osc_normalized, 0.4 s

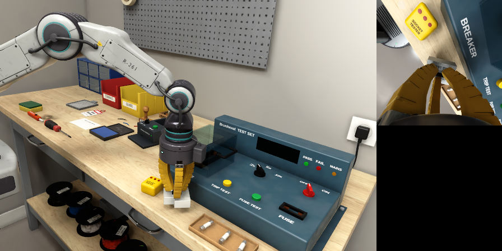R 393 -424 55, 0 0 -100, 98 -19 0, 11. Camera -46 -825 463, 71 61 -36, 66 -75 5

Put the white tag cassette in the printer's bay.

[0.051, 0.287, 0.409, -0.004, -0.005, 0.490, 0.83]
